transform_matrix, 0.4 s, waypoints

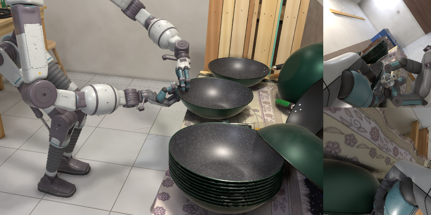R 660 75 636, 78 25 57, 37 54 -76, 0, tips 25 48 133, 28 65 134, 9 55 92. L 672 108 629, 20 -47 -86, -25 83 -51, 4, tips 26 -55 152, 26 -95 156, 5 -64 151. Base. Camera 923 -1478 1347, -20 87 -46, 97 23 2
right matrix: 0.496 0.371 0.785 0.660 -0.804 0.537 0.254 0.075 -0.327 -0.757 0.565 0.636; gripper: 0.000; thumb: 0.025 0.048 0.133; index: 0.028 0.065 0.134; middle: 0.009 0.055 0.092
left matrix: -0.949 -0.248 0.196 0.672 -0.313 0.825 -0.470 0.108 -0.045 -0.507 -0.861 0.629; gripper: 0.004; thumb: 0.026 -0.055 0.152; index: 0.026 -0.095 0.156; middle: 0.005 -0.064 0.151
base: 0.000 0.000 0.000

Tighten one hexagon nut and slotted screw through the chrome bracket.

right matrix: 0.498 0.370 0.785 0.658 -0.803 0.539 0.256 0.076 -0.328 -0.757 0.565 0.636; gripper: 0.003; thumb: 0.021 0.041 0.133; index: 0.031 0.073 0.134; middle: 0.009 0.055 0.093
left matrix: -0.949 -0.247 0.195 0.672 -0.311 0.826 -0.471 0.106 -0.045 -0.508 -0.860 0.629; gripper: 0.000; thumb: 0.024 -0.060 0.150; index: 0.027 -0.094 0.156; middle: 0.005 -0.062 0.150
